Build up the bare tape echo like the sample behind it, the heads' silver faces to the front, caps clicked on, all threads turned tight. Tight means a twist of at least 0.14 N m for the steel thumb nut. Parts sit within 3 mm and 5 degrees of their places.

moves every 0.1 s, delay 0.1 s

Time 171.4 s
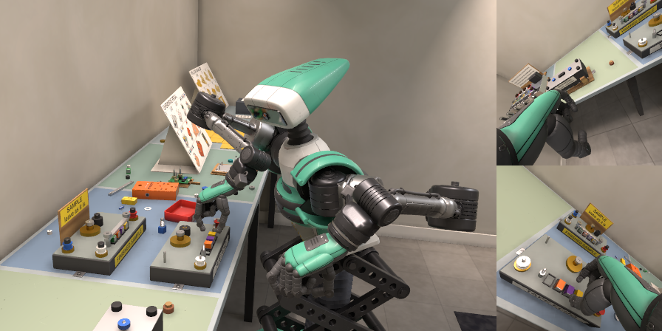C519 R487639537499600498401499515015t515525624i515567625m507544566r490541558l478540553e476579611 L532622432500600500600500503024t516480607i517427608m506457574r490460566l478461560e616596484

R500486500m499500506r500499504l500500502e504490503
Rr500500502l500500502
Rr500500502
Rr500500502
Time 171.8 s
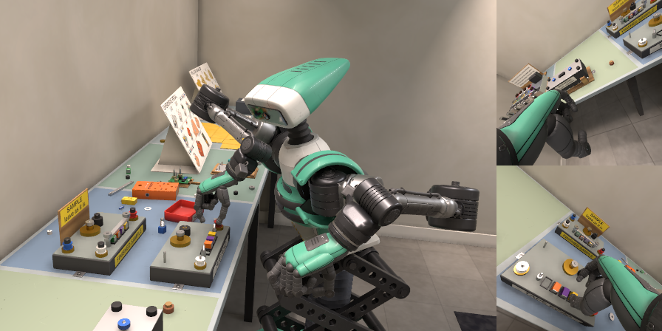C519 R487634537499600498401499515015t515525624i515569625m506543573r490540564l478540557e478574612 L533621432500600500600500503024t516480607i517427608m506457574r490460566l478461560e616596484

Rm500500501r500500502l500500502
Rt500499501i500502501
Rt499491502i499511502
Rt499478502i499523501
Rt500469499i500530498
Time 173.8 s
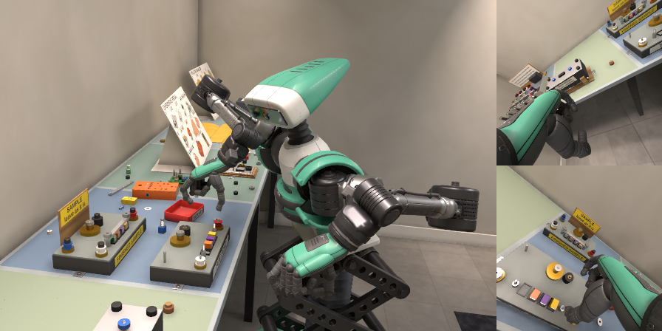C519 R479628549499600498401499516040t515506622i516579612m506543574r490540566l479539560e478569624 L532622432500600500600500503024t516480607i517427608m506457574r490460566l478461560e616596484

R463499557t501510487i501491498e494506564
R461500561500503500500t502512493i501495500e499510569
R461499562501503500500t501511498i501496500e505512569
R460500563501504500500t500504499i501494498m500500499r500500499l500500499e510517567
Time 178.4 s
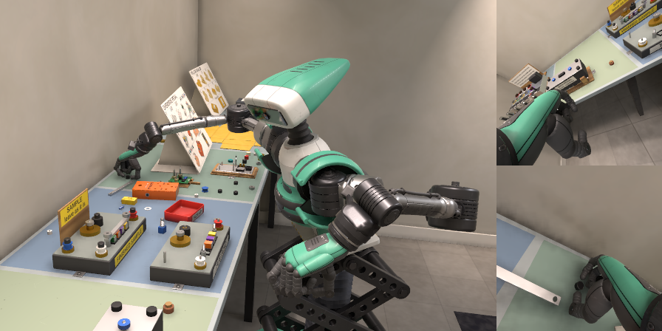C519 R399663677499600500408499540013t517528606i517567607m506544574r490540566l478539560e500605701 L533621432500600500600500503024t516480607i517427608m506457574r490460566l478461560e616596484

Ri501495500
hold
Rt500502500i500496500
Rt500503500i500496500
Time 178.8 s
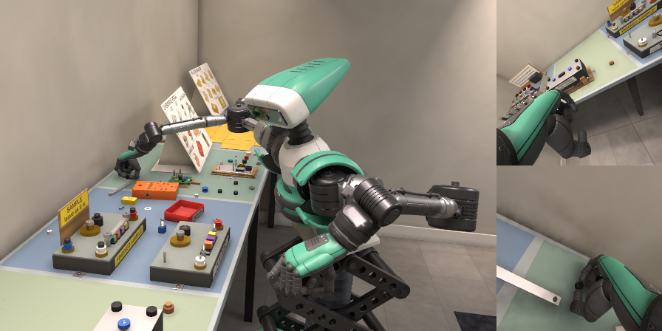C519 R399663676499600500408499540007t517531606i518562607m506544574r490540566l478539560e500606701 L533621432500600500600500503024t516480607i517427608m506457574r490460566l478461560e616596484

Ri500496501
Rt501499500i500499500
Rt501501499i501498499m500500498r500501498l501501498
Rt501503498i501497498m500500497r500500497
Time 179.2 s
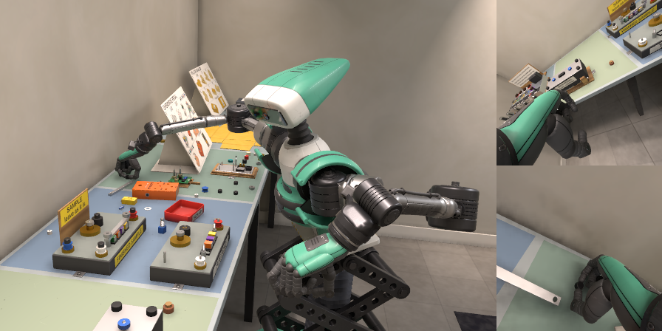C519 R399663676499600500408499540005t517532606i518560608m506544574r490540566l478539560e500605701 L533621432500600500600500503024t516480607i517427608m506457574r490460566l478461560e616596484

R501500500m500500497l501501497
R501492499t500504499i500496499m500500497r500500497
R502482498500499499500m500500497r500500497l500500498
R503471495500498500500i500495499m500500497r500500497l500500498
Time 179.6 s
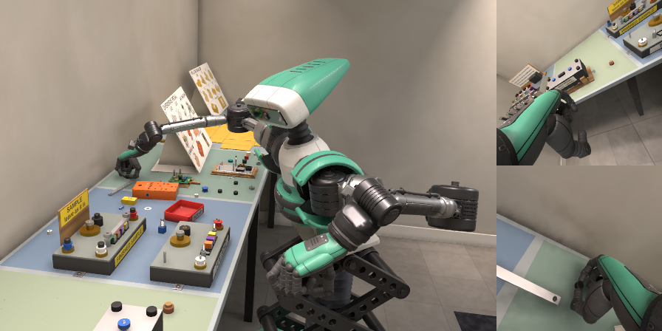C519 R399661676500600500408499540004t518533606i518560607m506544570r490540563l479540557e501605701 L532621433500600500600500503024t516480607i517427608m506457574r490460566l478461560e616596484

R506467490500496500500t500504498m500500497r500500497l500500498
R510464481500494500500
R515464473500492499500i501495498m500500497r500501497l500501498e502491502
R521467462500490499500e503491501
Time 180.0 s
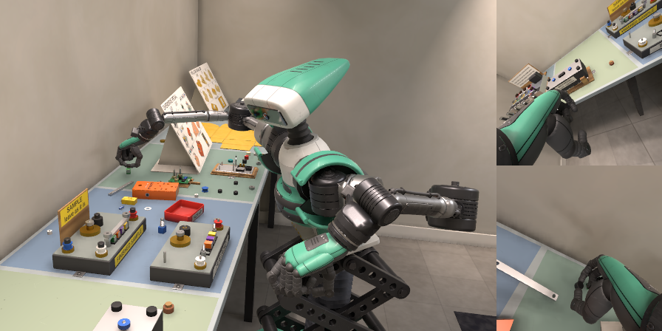C519 R402648671499600500406499534003t517533606i518559608m506544567r490540560l479540554e502604702 L532621433500600500600500503024t516480607i517427608m506457574r490460566l478461560e616596484

R526472453500489500500m500500497r500501498l500501498
R530480446500487500500
R532486442500486500500i501495497m500501498r500501499l500501498
R534492439499485499500
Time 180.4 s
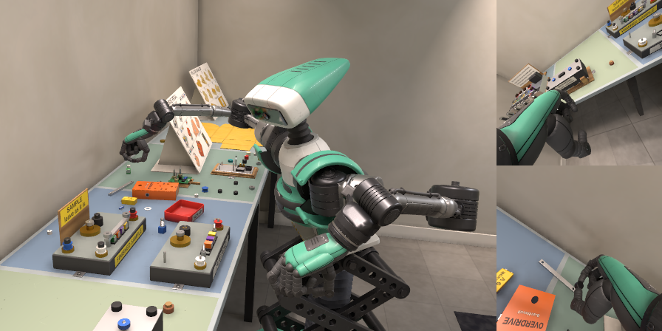C519 R412638652499600501402499518003t518533606i518559608m506544564r490541557l478541552e503601702 L533621432500600500600500503024t516480607i517427608m506457574r490460566l478461560e616596484

R535496437499485499500e490492493
R535498437500484499500r499501499e488489489
R535499436500483499500e484487487
R535501437499483499500e481487483
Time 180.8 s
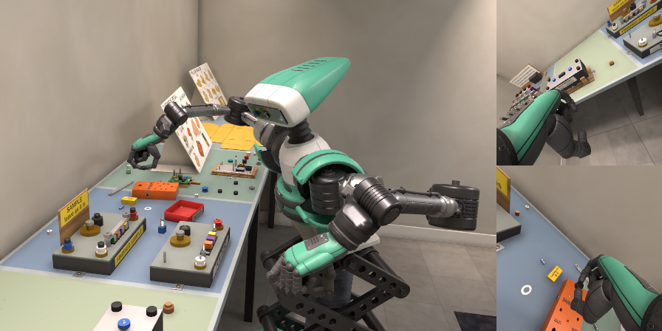C519 R426636627499600501400499497004t518533606i518559608m506545563r490542556l478542551e499598699 L533621433500600500600500503024t516480607i517427608m506457574r490460566l478461560e617596484

R535500437499483499500e479486480
R535499437499484500500e476485475
R535499437499484500500e474485470
R535500437500484500500e473483464
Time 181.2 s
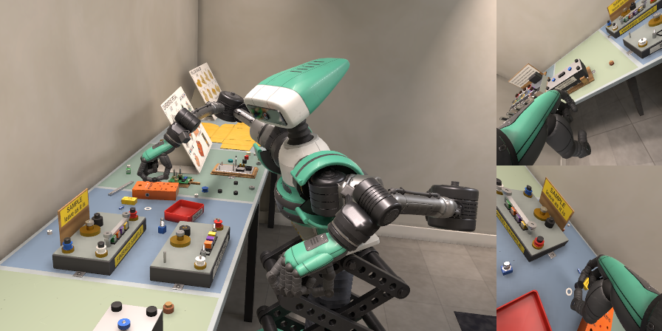C519 R439636601499600501403500475004t518533606i518559608m506545563r490542556l478542551e490593691 L532621433500600500600500503024t516480607i517427608m506457574r490460566l478461560e616596484

R535500437500484500500e473484459
R535500437499485500500e475484456
R535500438499487499500e477485451
R534500439499488499500e480486448
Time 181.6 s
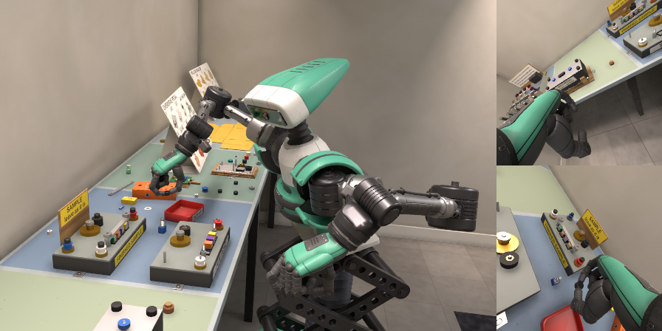C519 R453637576499600501411500455004t518533606i518559608m506545563r490542556l478542551e479586676 L532621432500600500600500503024t516480607i517427608m506457574r490460566l478461560e616596484

R532501442499489500500
R528504450499491500500
R523508460499494500500
R515511474499496500500
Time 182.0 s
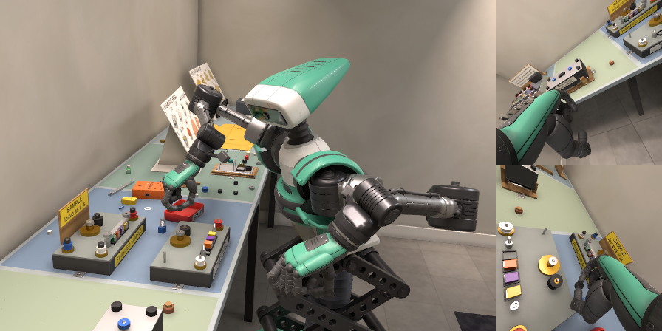C519 R465638554500600501418501443004t518533606i518559608m506545563r490542556l478542551e472582655 L533621432500600500600500503024t516480607i517427608m506457574r490460566l478461560e616596484

R508512485
R503510494e499500493
R501506498500500500500
R500502500
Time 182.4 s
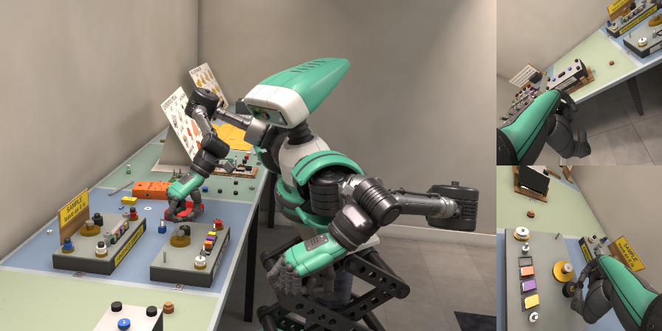C519 R468642548500600500419500441004t518533606i518559608m506545563r490542556l478542551e470583647 L532621432500600500600500503024t516480607i517427608m506457574r490460566l478461560e616596484

hold
R500500500
hold
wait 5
R501501501498500502500
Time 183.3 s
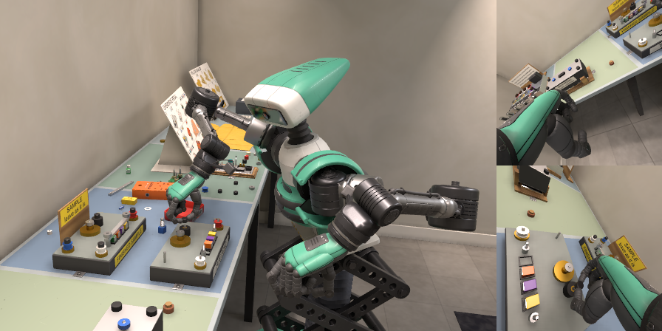C519 R468643548500600501419500441004t518533606i518559608m506545563r490542556l478542551e470582646 L532621432500600500600500503024t516480607i517427608m506457574r490460566l478461560e616596484

R501502501497500503500
R501502501497500504500
R501502501497500504500
R500502501
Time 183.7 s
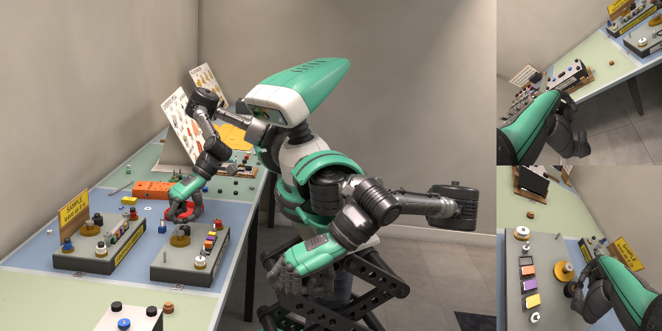C519 R468643548496600497420495441004t518533606i518559608m506545563r490542556l478542551e470582647 L532621433500600500600500503024t516480607i517427608m506457574r490460566l478461560e616596484

R500503501499500501500
R500503500t500503499i501494497r500501499
R500503500
R500503500
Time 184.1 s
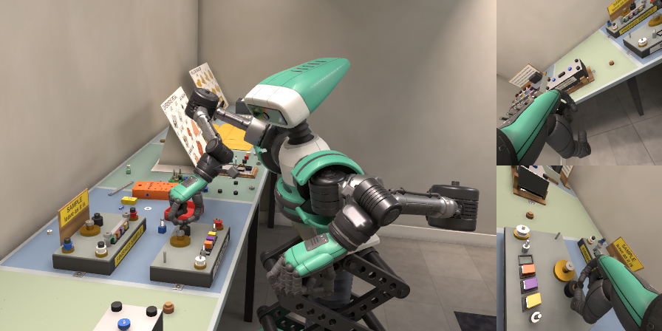C519 R468645548494600496420493441004t517533606i518559608m506545563r490543556l478542551e470583648 L532621433500600500600500503024t516480607i517427608m506457574r490460566l478461560e616596484

R500504501
hold
R500501500
hold
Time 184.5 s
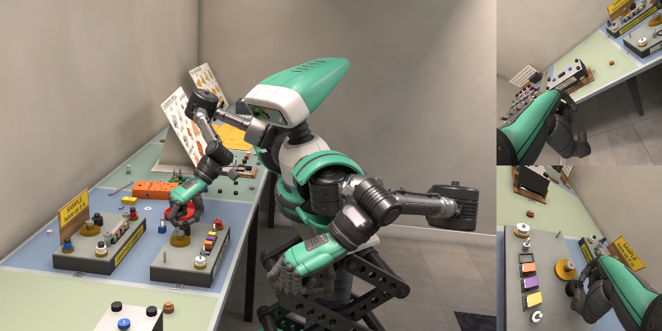C519 R468646548494600496420493441004t517533606i518559608m506545563r490543556l478542551e469584648 L532621432500600500600500503024t516480607i517427608m506457574r490460566l478461560e616596484

hold
R500501500t500502499i501497498
R500502500t500501500i500499500
Rt500499500i500501500
R500499500t500498500i500502500
